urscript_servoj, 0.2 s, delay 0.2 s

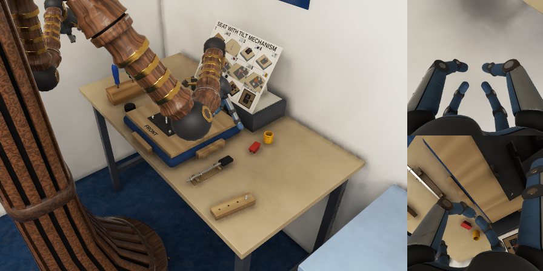R joints 49 32 -90 98 33 -98 37, 571 -114 952, -2 0 -100, 99 14 -2, 8, tips 0 -13 163, 141 0 162, 0 14 163, -139 0 163. L joints 41 -6 20 119 1 -65 11, 361 774 1087, 35 66 -67, -17 -65 -74, 53, tips 0 36 179, 36 0 179, 0 -36 179, -36 0 179. Torso joints 623. Base. Camera -158 -1012 1772, 47 62 -62, 79 -61 -2
servoj([0.8541, 0.5594, -1.5695, 1.7110, 0.5766, -1.7063, 0.6483]) # right
rq_move(245) # right
set_thumb([0.000, -0.013, 0.163]) # right
set_index([0.141, 0.000, 0.162]) # right
set_middle([0.000, 0.014, 0.163]) # right
set_ring([-0.139, 0.000, 0.163]) # right
servoj([0.7115, -0.1119, 0.3513, 2.0821, 0.0119, -1.1338, 0.1955]) # left
rq_move(186) # left
set_thumb([0.000, 0.036, 0.179]) # left
set_index([0.036, 0.000, 0.179]) # left
set_middle([0.000, -0.036, 0.179]) # left
set_ring([-0.036, 0.000, 0.179]) # left
set_torso([0.623])
set_base([0.000, 0.000, 0.0000])

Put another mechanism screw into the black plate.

servoj([0.5201, 0.5957, -1.4053, 1.4753, 0.5895, -1.5841, 0.8801]) # right
rq_move(247) # right
set_thumb([0.000, -0.012, 0.163]) # right
set_index([0.144, 0.000, 0.160]) # right
set_ring([-0.144, 0.000, 0.160]) # right
servoj([0.7121, -0.1124, 0.3522, 2.0811, 0.0150, -1.1321, 0.1936]) # left
set_index([0.036, 0.000, 0.178]) # left
set_middle([0.000, -0.036, 0.178]) # left
set_ring([-0.036, 0.000, 0.178]) # left
set_base([0.000, 0.000, 0.0003])
